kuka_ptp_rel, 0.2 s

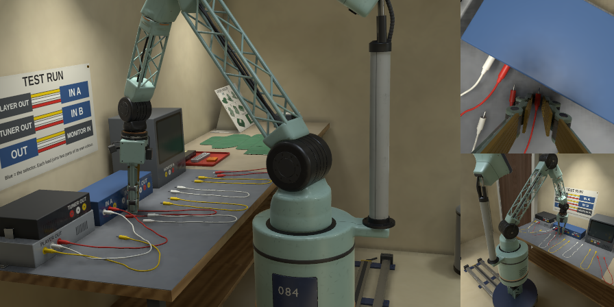R joints 108 32 123 11 20 -47, -147 -622 825, 4 -10 -99, -94 -34 0, 23. Torso joints 16. Base. Camera 1545 311 1434, -92 -31 -23, -31 95 -5

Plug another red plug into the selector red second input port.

GRIP(0.0)
